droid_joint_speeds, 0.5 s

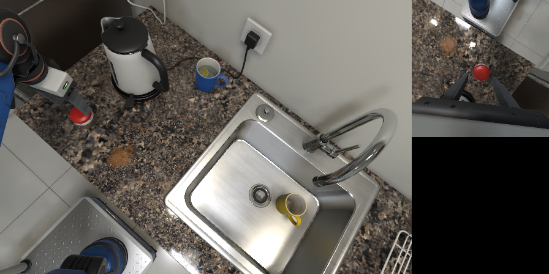R joints -34 -1 82 -2 97 13, 709 211 1020, 4 -1 -100, -36 93 -3, 71. Camera 691 -197 1619, 30 11 -95, 63 -77 11

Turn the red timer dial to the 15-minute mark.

[0.01, 0.02, -0.01, 0.04, 0.04, 0.03, 0.44]
